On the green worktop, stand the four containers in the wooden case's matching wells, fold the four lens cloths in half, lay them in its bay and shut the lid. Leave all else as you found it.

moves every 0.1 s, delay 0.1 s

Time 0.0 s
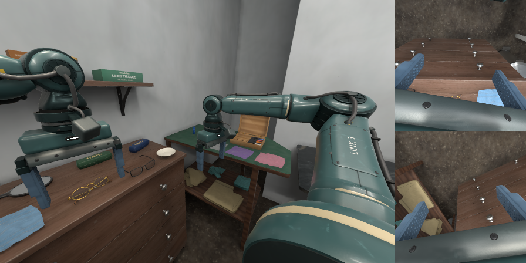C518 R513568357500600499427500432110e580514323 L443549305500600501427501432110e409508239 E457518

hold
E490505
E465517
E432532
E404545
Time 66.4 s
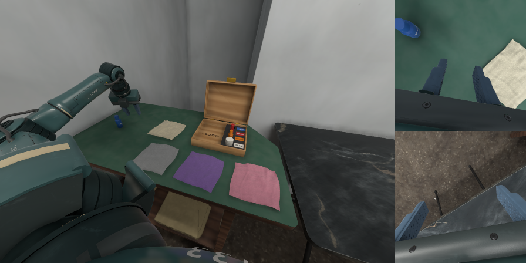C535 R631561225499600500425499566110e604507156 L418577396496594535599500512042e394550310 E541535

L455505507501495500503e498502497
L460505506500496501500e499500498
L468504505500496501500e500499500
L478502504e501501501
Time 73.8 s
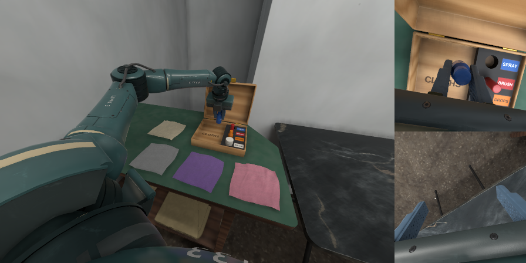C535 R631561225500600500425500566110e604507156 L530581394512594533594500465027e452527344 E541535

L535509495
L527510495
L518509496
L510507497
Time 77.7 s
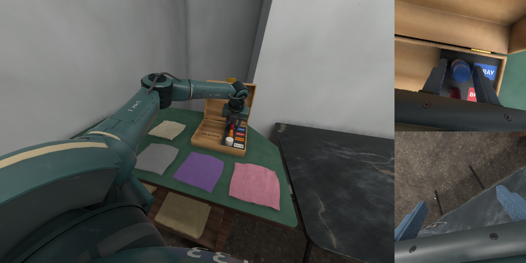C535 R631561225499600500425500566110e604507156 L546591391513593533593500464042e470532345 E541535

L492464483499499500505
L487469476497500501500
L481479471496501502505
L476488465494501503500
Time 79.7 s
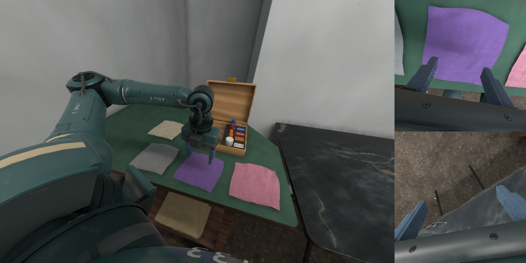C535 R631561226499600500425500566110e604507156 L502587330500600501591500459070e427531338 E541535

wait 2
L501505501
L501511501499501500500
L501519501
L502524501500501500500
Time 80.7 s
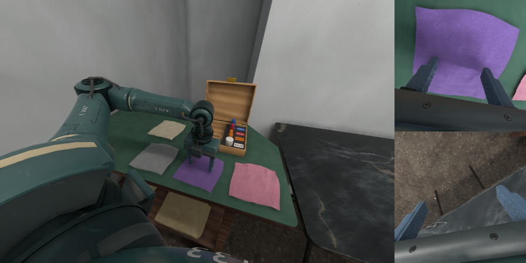C535 R631561225499600500425500566110e604507156 L503598331500600500590500457070e429534339 E541535

L500504500
hold
hold
hold
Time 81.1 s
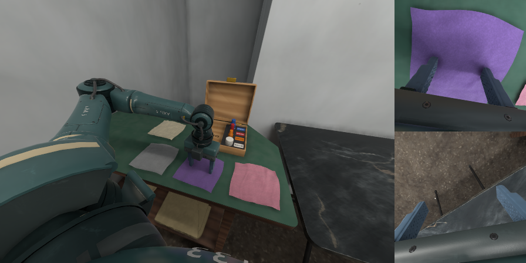C535 R631561225499600500425500566110e604507156 L503601331500600500590500457070e429535340 E541535

L500501500
L500502500
L500503500
L500503500
L500503500
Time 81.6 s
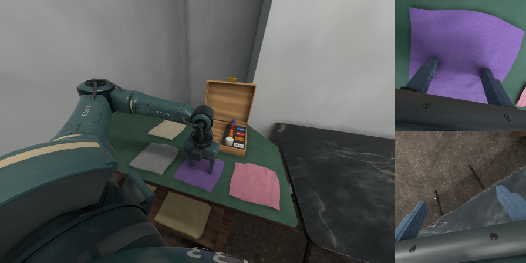C535 R631561225499600500425500566110e604507156 L503602331500600500590500457070e429535340 E541535

L500504500
hold
L500503500
hold
L500502500500500500495
hold
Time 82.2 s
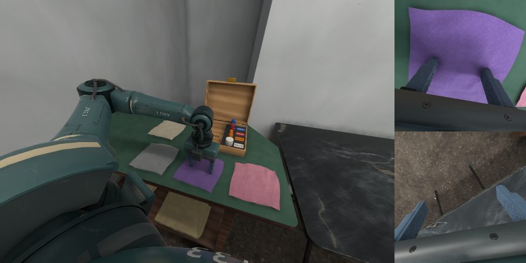C535 R631561226499600500425500566110e604507156 L503602331500600500590500457070e429535340 E541535

hold
L500503500500500501497
hold
hold
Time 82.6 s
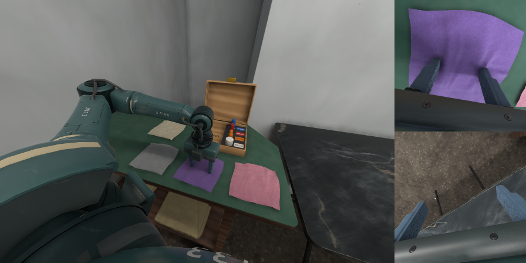C535 R631561226499600500425499566110e604507156 L503602331500600500590500456062e430535340 E541535

L499503500499500500496
hold
L499503500500500501494
hold
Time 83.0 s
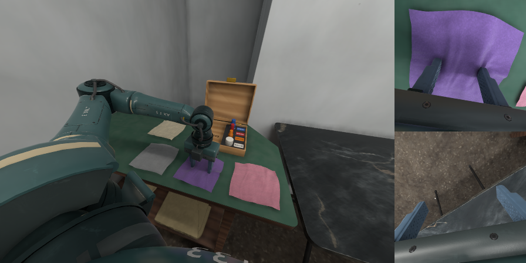C535 R631561226499600500425500566110e604507156 L503602331500600500590499456058e429535340 E541535

L499503500500500500497
hold
L499503500499500501496
hold
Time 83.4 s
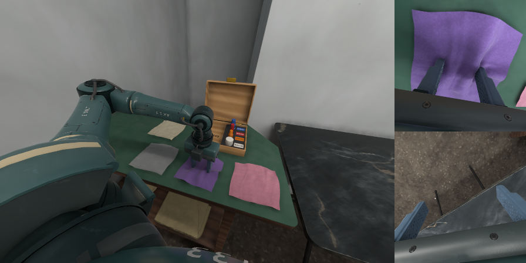C535 R631561226499600500425499566110e604507156 L503602331501600500590500456050e429535340 E541535

L499503500500500500497
hold
L499503500500499500496
hold
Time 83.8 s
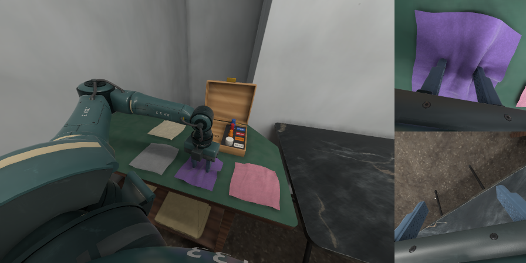C535 R631561226499600500425500566110e604507156 L503602331501600500590500456045e429535340 E541535

L500503500499500501497
hold
L499503499500500500495
L499503500500500500500
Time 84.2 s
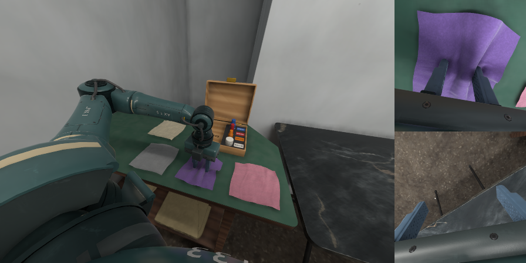C535 R631561226499600500425500566110e604507156 L503602331500600500590500457039e430535340 E541535

L499503500499500500494
hold
L500503499500500501497
hold
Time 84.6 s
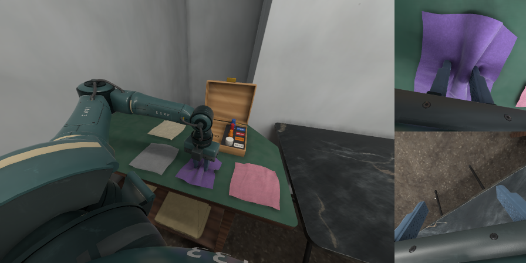C535 R631561226499600500425500566110e604507156 L503602332501600500590499457029e429536340 E541535

hold
hold
L499503499499500500494
hold
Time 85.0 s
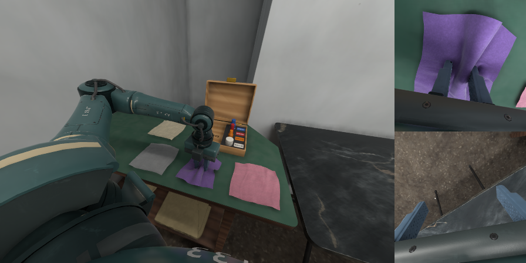C535 R631561226499600500425500566110e604507156 L504602331500600500590500457026e430535340 E541535

hold
hold
L499503500500500501494
hold
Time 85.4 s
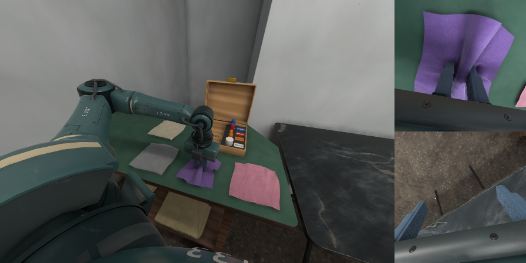C535 R631561226499600500425499566110e604507156 L503602331500600500590500457017e429535340 E541535

L499502500
L499502500499500500497
L499503500499500500495
hold
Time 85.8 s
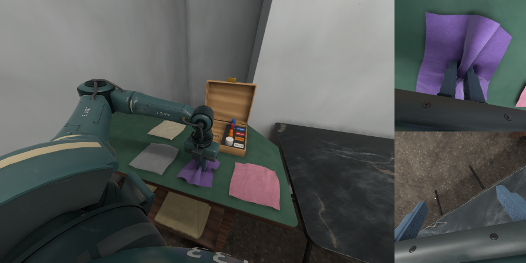C535 R631561226499600500425500566110e604507156 L503602331500600500590500456010e429535340 E541535

L499503500500500501497
hold
L500502499500500500504
hold
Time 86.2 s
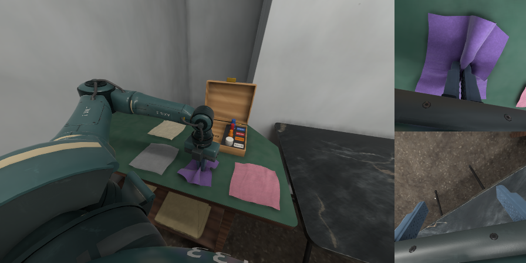C535 R631561226499600500425500566110e604507156 L503602331500600500590500456005e429535340 E541535

L500503500499500500497
hold
L499502500
L499502500500500500504
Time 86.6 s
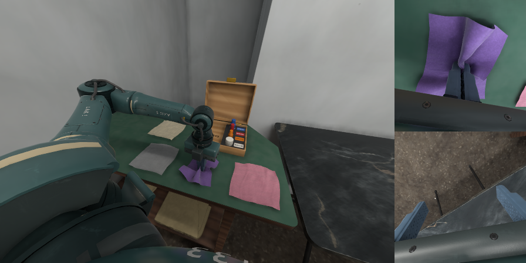C535 R631561226499600500425500566110e604507156 L504602331500600500590500456002e429536340 E541535

L499503500500500500497
hold
hold
L499502500500500501504
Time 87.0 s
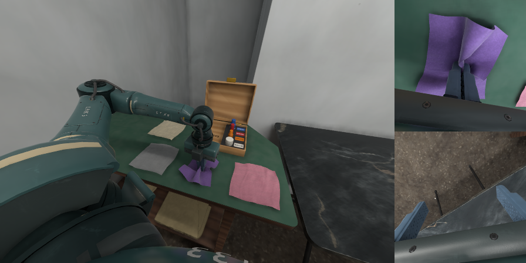C535 R631561226499600500425499566110e604507156 L503602331501600500590499456002e429536340 E541535

hold
L499503500
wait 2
L499500500
L499496500
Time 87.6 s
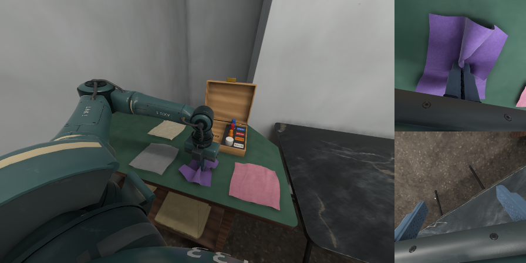C535 R631561226499600500425500566110e604507156 L503602331500600500590500456002e429536340 E541535

L500490500
L500485500
L500484500
L500483500
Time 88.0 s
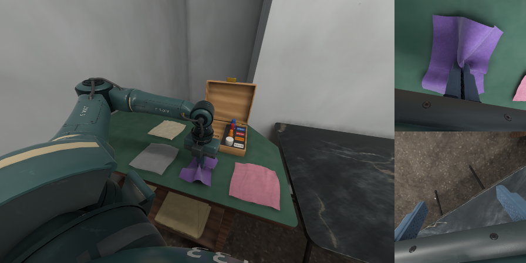C535 R631561225499600500425500566110e604507156 L503597331500600500590500456002e429535340 E541535

L500483500
L500484500
L500487500
L500490501
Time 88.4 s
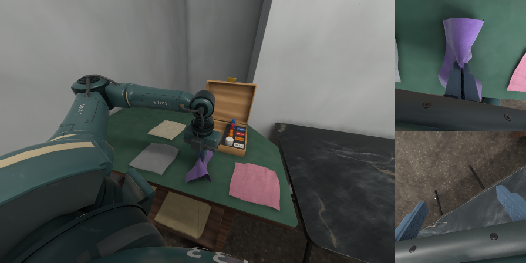C535 R631561225499600500425500566110e604507156 L503590331500600500590500456002e428533339 E541535

L500492501
L500495500
L500498500
hold
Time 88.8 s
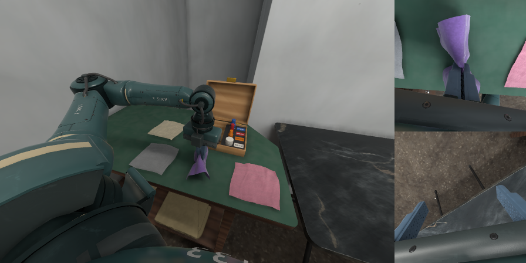C535 R631561225499600500425500566110e604507156 L503587331500600500590500456002e428532339 E541535

hold
hold
hold
hold
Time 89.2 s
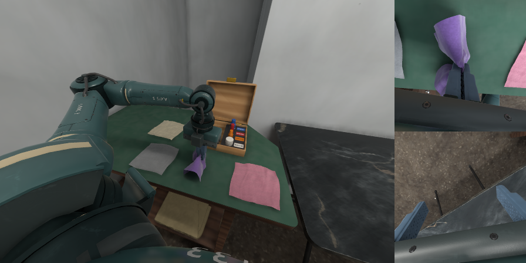C535 R631561225499600500425500566110e604507156 L503587331500600500590500456002e428532339 E541535

hold
hold
hold
hold
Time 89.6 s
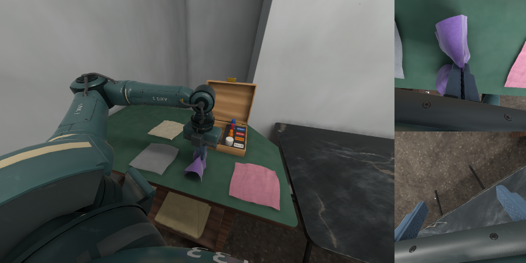C535 R631561225499600500425500566110e604507156 L503587331500600500590500456002e428532339 E541535

hold
hold
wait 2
L504499499500499500500
L508499497500498500500
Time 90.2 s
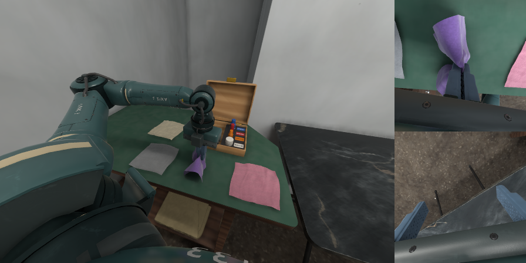C535 R631561225499600500425500566110e604507156 L503587331500600500590500456002e428532339 E541535

L512499496500498500500
L515499495500497500500e516492505
L516499494500497499500
L514500495500497498500
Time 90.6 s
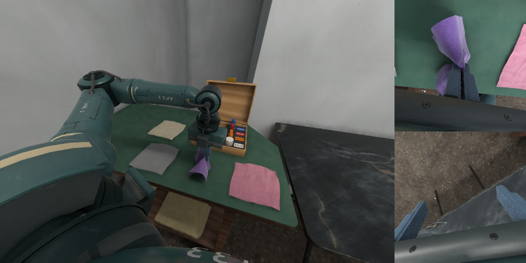C535 R631561225499600500425500566110e604507156 L508586330500600500591500459002e434530341 E541535

L508502497499497496500
L501504500498497494500
L494507502496497491500
L490508503496497490500
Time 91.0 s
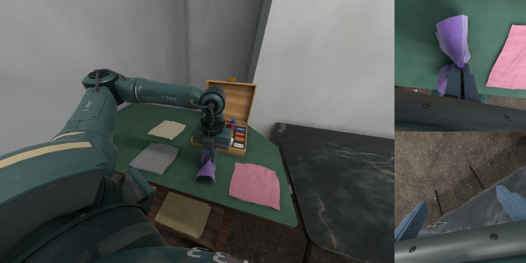C535 R631561225499600500425500566110e604507156 L512587328505600498593495464002e434530341 E541535

L488508503496498489500
L488508504496498489500
L488508504496498489500
L487508504496499489500
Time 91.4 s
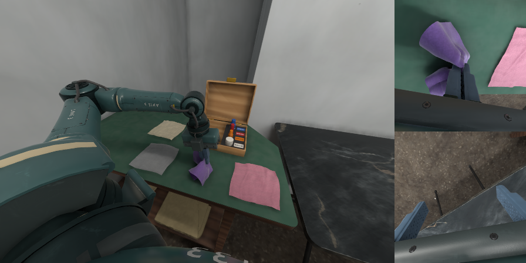C535 R631561225499600500425499566110e604507156 L507591330521597493592477468002e420536335 E541535

L487507504496500489500
L488506504496500489500
L488506504496500489500
L487506504496500489500
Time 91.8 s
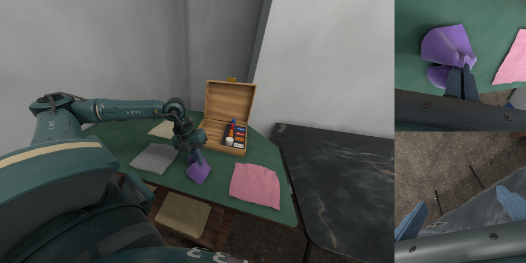C535 R631561225499600500425499566110e604507156 L501594332537592487587461470002e407542326 E541535

L487506504496499489500
L487506504496499489500
L487506504496500488500
L488505504496501488500
